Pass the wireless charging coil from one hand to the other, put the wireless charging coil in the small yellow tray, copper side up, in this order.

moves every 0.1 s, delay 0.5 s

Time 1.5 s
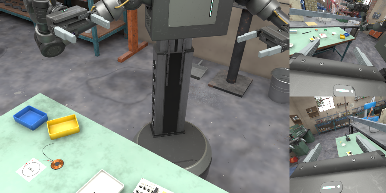C538 R466572414575507434434500425110e405617494 L589600446405516472471502596110e685629503

hold
R498503499501501500500
R496509497502502501494
R492519494504504502500
R487529491506506504494
R482539488509509505500
R478548486511511506494
R476552484512512506500
R474555484513512507493
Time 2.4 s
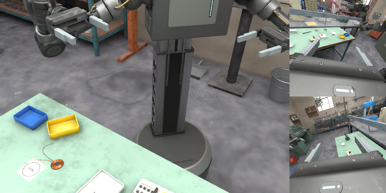C538 R465574413574509433433501426104e405617495 L589600446405516472471502596110e685629503

R474555484513512507500e496500513
R474556484513513507494
R475555485512513507500
R474554485512513507494
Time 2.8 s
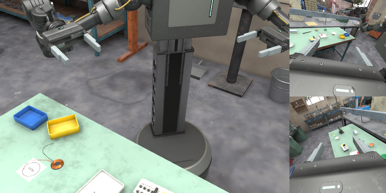C538 R458590408564522426424505435092e405620498 L589600446405516472471502596110e685629503

R474554485512512507500
R474554485513512507494
R474555486513513507500
R474553486512513507495e504502489
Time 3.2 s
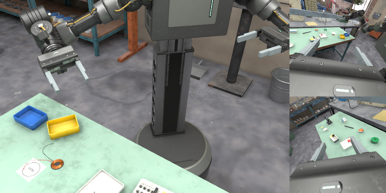C538 R448612402549540422414508450079e404621503 L589600446406516472471502596110e685629503

R476553486512512506500
R479550486511511506500
R483547486509510505500
R488543487507508504500
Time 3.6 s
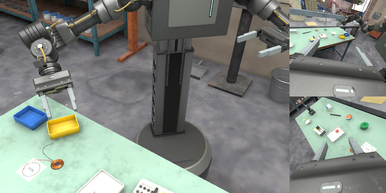C538 R438633396532556424407507465067e404620503 L589600446406516471471502596110e685629503

R494536488505506503500
R498529490504504502497
R500520492502503502497e511512491
R501513495
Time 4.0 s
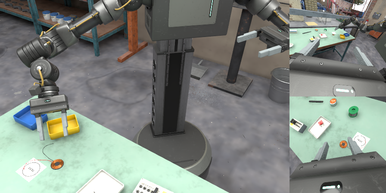C538 R429654391516570430402503481062e406621498 L589600446406516471471502596110e685629503

R501508497
hold
hold
hold
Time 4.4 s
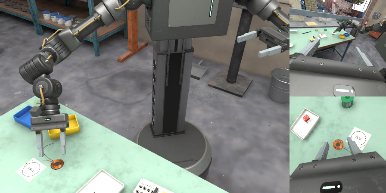C538 R426667387508575435401501488059e410626492 L589600446406516471471502596110e685629503

R500500500501500500500
hold
R500501500
R501503500
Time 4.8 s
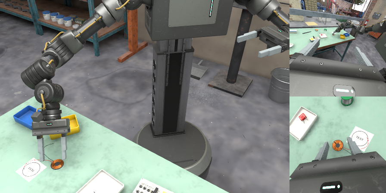C538 R426670385507575435401500489059e412628491 L589600446406516472471502596110e685629503

R502505500
R502506500
R502505500
R502505500
R502505500
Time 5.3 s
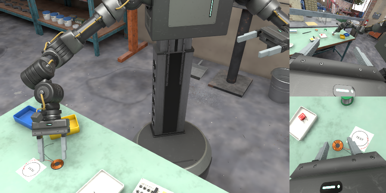C538 R426670385507576435401500489059e412628490 L589600446406516472471502596110e685629503

R502506500
R501506499
R501506499
R501505500
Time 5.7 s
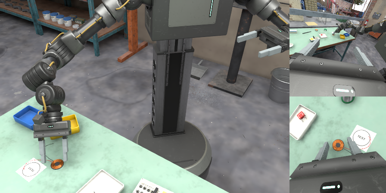C538 R427672385507576435401500489059e413629491 L589600446405516472471502596110e685629503

R501504501
R500503500
R500502500
R500500500
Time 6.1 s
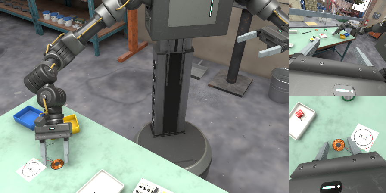C538 R428675385507576435401500489059e413630491 L589600446405516472471502596110e685629503

hold
hold
hold
hold
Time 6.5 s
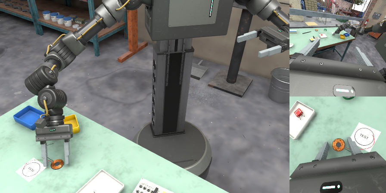C538 R428676385507576435401500489059e414631491 L589600447405516472471502596110e685629503

hold
R500500500500500500479
hold
hold
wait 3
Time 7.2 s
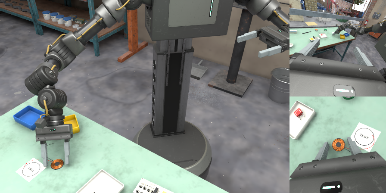C538 R428676385507576435401500489059e414631491 L589600446405516472471502596110e685629503

R500500500500500500494
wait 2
R500494500
R501487500
R507477499
R517472499500498500500
R531471499500497500500
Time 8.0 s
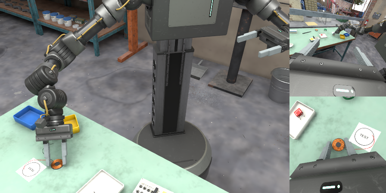C538 R428676385507576435401500489042e414631491 L589600446405516472471502596110e685629503

R543475499500495500500
R553483498500494500500
R557489498500493500500
R560496498500493499500e517504477
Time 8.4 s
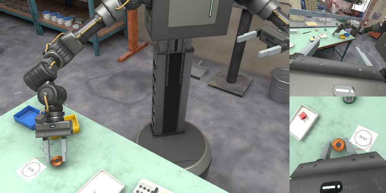C538 R430670385507576435401500489042e413629490 L589600446406516472471502596110e685629503

R560498498500493499500e515499476
R561500498500493500500e517498475
R561499499500493500500e520498473
R561500499500493500500e523499473
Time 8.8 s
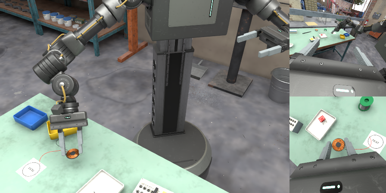C538 R447662384511576436402500483042e415628484 L589600446406516472471502596110e685629503

R560500499500493500500e524498472
R559502498500493500500e526498473
R558506499500494499500
R554512499500494499500
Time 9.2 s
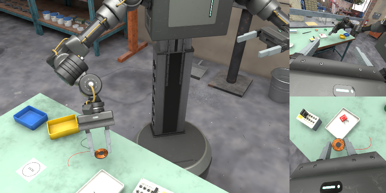C538 R470661383517576437403500474042e422628474 L589600446406516472471502596110e685629503

R548518499500495500500
R540522499500496500500
R530525499500497500500
R519523500
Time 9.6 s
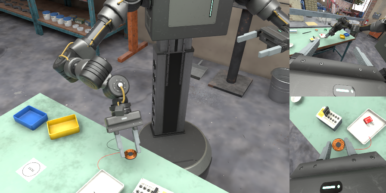C538 R493661383522576438406499465042e431628464 L589600446406516471471502596110e685629503

R509518500
R502512501
R500507501500500500512
R500503501
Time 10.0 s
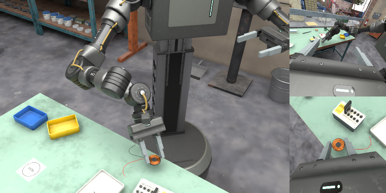C538 R511669382526576440409500459042e443633458 L589600446406516472471502596110e685628503

hold
hold
hold
hold
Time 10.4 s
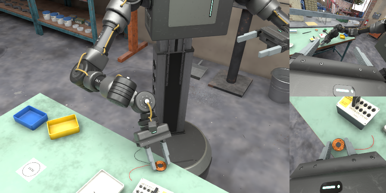C538 R515675382527576441409500459042e446637460 L589600446406516472471502596110e685628503

R500496500 L496503497500499499500
R500491500 L490508492501498498495
R500483499 L481515485502497497500
R499478499 L474521478503496496493
R498471500499499499500 L467527472503494495500
R497469501499497498503 L462530468504493494494
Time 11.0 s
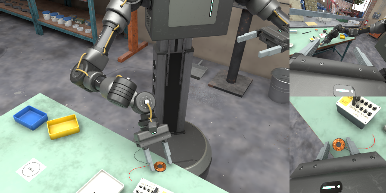C538 R515676382527576441409500459054e446638460 L589600446406516472471502596110e685628503

R494468501497494497500 L459533467504493493500
R491469502496492496500 L459533466504493493495
R487472503494489495500 L459533466504492493500
R485472503493487494500e472496517 L459534466504492493494
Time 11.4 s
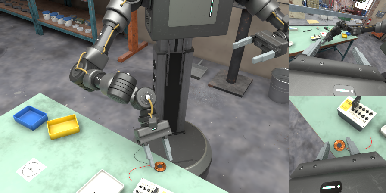C538 R515670382527576440409500459054e446635458 L583605441407520469468500595099e680630497

R484473503492486493500 L459534467504492493500
R484473504492486492504 L460533467504492493495
R485473504492486492500 L460533466504492493500
R485473505492486492500 L460533466504492493494
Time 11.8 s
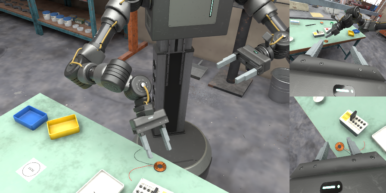C538 R513658382534572440412502453057e442630457 L568617428412529462460499592088e666634486

R484473505492485493500 L459534466504492493500
R483473505492485493500 L460533466504492493494
R484474505492486493500 L460533466504492493500
R486476504493488493503 L461533467504493493496e450491488
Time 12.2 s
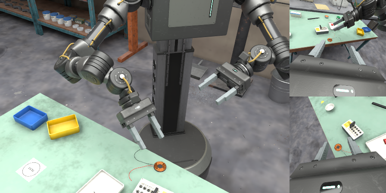C538 R507648384550563440422503437061e431628464 L551631415419539456451498587077e649637477

R489480504494490494500 L464533469504493494500e451490491
R492485503496492496500 L468534472503493494500e454490493
R495491502498495497500 L475534477502494495500
R498495501 L480534481502495496500
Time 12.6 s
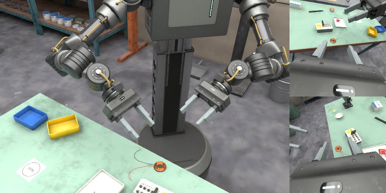C538 R501637386567551446436502423061e422624470 L535644402428549451443498582065e631636470

L487531486
L491526490501498499500
L495520494500498499500
L497513496
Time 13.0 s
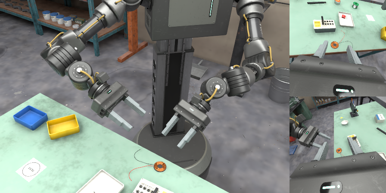C538 R496629387578541452448500415064e418621473 L521657390437558448436499577061e612632466

R500500500499499500500 L499507498
hold
R501500500500500500500
hold
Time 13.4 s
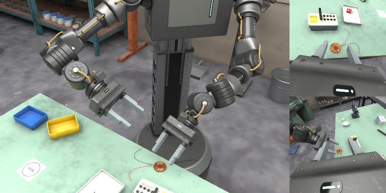C538 R495628387579540454449501414064e417620473 L514669384441561447433500574061e601629466

hold
hold
L500501500
L500502499
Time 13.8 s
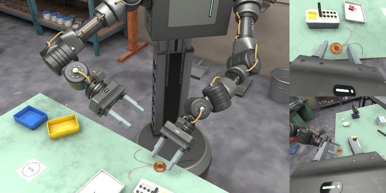C538 R495628387580539454450500413064e417620473 L513673383442561446432500573061e598629466

L499504499
L499504498
L499505498
L500504499
L500504500
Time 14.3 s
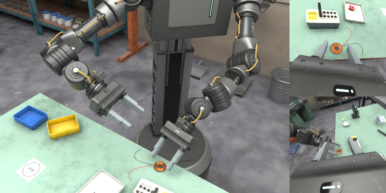C538 R495628387579539454450500414064e418620473 L513673383442561446432500573061e599629466

L500503500
L500503500
L500503500
hold
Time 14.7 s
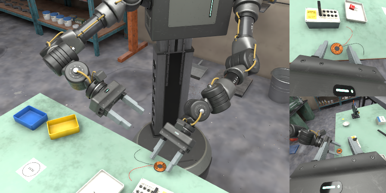C538 R495628387579539454450500414064e418620473 L513674383442561446432500573061e597629466

L500500500
hold
hold
hold
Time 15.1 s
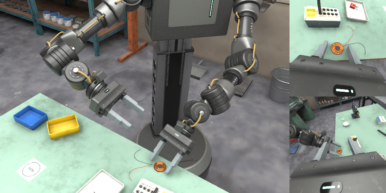C538 R495628387579539454450500414064e418620473 L513676382442561446432500573061e596629466

hold
hold
L500500500500500500477
hold
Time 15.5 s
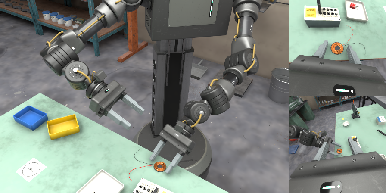C538 R495628387579539454450500414064e418620473 L513676382442561446432500573061e596629466

hold
hold
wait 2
L500500500500500500494
hold
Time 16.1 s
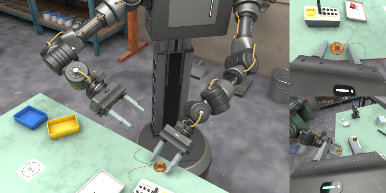C538 R495628387579539454450500414064e418620473 L513676382442561446432500573053e596629466

hold
L500496500
L501490500
L501481499501499501500
L501474499502498502500
L502467497504496505500
L503464496506495508500
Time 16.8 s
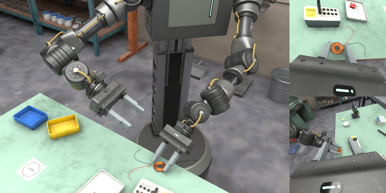C538 R495628387579539454450500414064e418620473 L513676382442561446432500573042e596629466

L504463493509493511500
R501500500 L505465491510492512500
R504502498 L506469489511491514500
R508505496 L506474488511491514500
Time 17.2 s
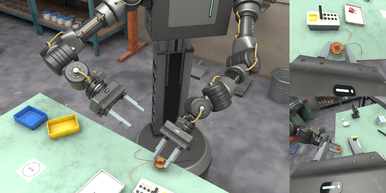C538 R495628387579539454450500414064e418620473 L513669382442561446431498572042e598627465

R515509492 L507477487511491514500
R520512489 L507480488510491512500
R524515486 L506484490508492510500
R527516485 L505487492506494508500
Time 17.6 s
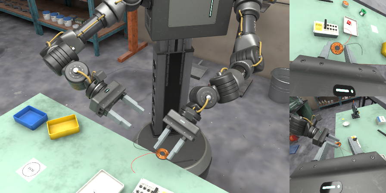C538 R495628387579539454450500414064e418620473 L514656380439559447426482565042e600623462

R528516484 L503491495504496505500
R528515484 L502495497502498503500
R525514486
R523513488500500500497
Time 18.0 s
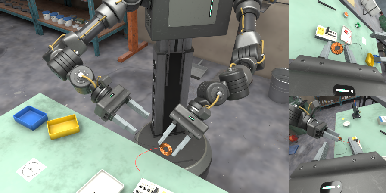C538 R500631385580539454450500413064e421623470 L517646375435556448424459551042e599620461

R517511490
R513509493
R507506496
R504504499
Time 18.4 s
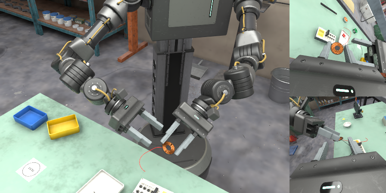C538 R511637378580539454450500413064e430627464 L518642373434554447425450544042e599618460

hold
hold
R500500500 L500499500
hold
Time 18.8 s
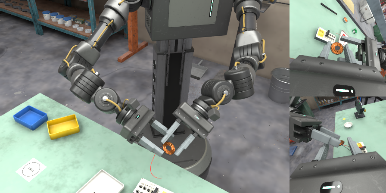C538 R518642374580539454450500413061e437629460 L518643372434554447425450543042e599618460

hold
hold
hold
hold
R500499500500500500477
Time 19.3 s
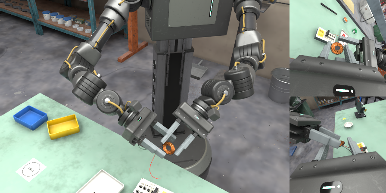C538 R519643374580539454450500413061e438630459 L518643372434554447425450543042e599618460

hold
hold
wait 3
R500500500500500500494
hold
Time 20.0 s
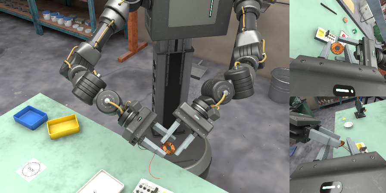C538 R519643374580539454450500413048e438630459 L518642372434554447425450544042e599618460

hold
hold
hold
L501500501500500500514
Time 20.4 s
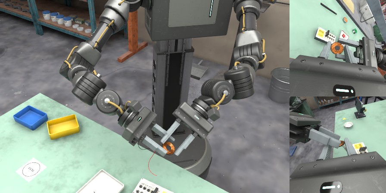C538 R519643374580539454450500413042e438630459 L518642372434553447425450544042e599618460

hold
hold
L500499500
hold
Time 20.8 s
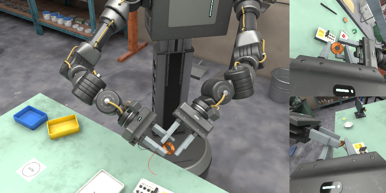C538 R519643374580539454450500413042e438630459 L518642372434554447425450543042e599618460

L502498502e499504502
L505496504500500500503
L510492508
L516488510500500500504
R497500502500501501500 L523485511
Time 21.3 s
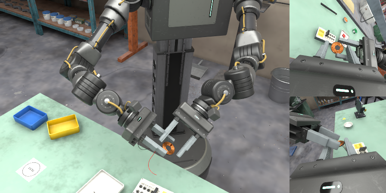C538 R519643374580539454450500413042e438630459 L518643372434554447425450543056e599618460

R492501505501502501500 L530482510
R481502510502505502500 L535481506
R471503515504507503500 L536482503
R460503521505509504500 L532485499
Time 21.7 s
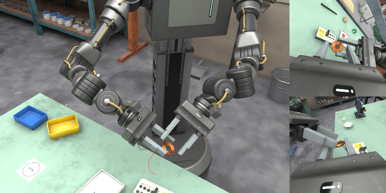C538 R519643374580539454450501413042e438630459 L520641374434554447425450543056e600620461

R451505525506510505500e464494532 L527488497
R447506528506512505500 L518493497
R446506529507512505500 L509496499
R446505528507512505500
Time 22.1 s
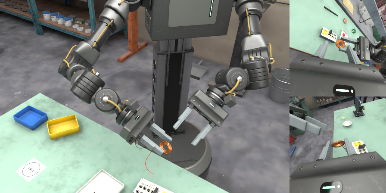C538 R516644375578541452447501415042e435630462 L531635378434553447425450543060e609624461

R445505528507512505500
R445506529507512506500
R444506529507512506500
R449506527506511505500e473462535
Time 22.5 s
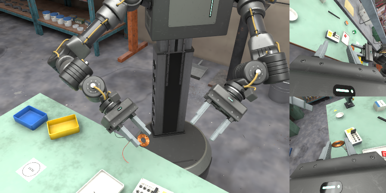C538 R498646384568549446436503423042e422627474 L541630377434553447425450543060e616622460

R455505524506510504500
R461504522505509504500e484469527
R459504522505509505500e489483528
R457505523505510505500e494501530
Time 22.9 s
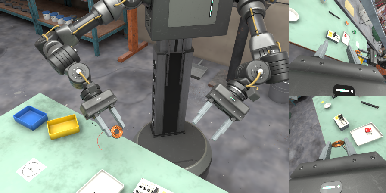C538 R477648396554559440424505435042e407617489 L542630377434554448425450543060e616621460

R453506525506511505500e498515531
R450507527506511505500e501519531
R453511526506510505500 L500499500
R457516523506510504500
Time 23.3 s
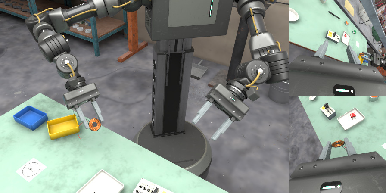C538 R458649406542567439415505447042e398602502 L542630377434554448425450543060e616621460

R467520518505508503500
R476522513503505503500
R485520509502503502500
R490515505501502501500
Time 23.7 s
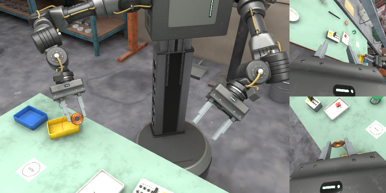C538 R441651415530573439409503459042e396606514 L542630377434554448425450543060e616621460

R495508503
R498504502
hold
hold
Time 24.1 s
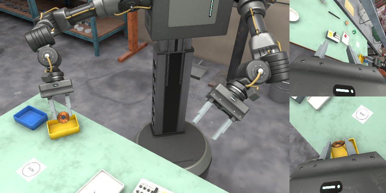C538 R427658423520578441405501469042e398611522 L542629377434554448425450543060e616621460

R501503500
R501507500
R501512501
R500515501
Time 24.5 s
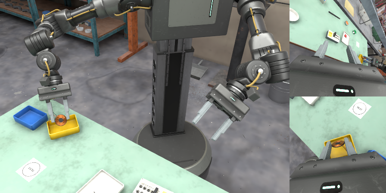C538 R425662424519579441405500470042e398614524 L542629377434554447425450543060e616621460

R500517502
R500517502
R500514503
R499510504
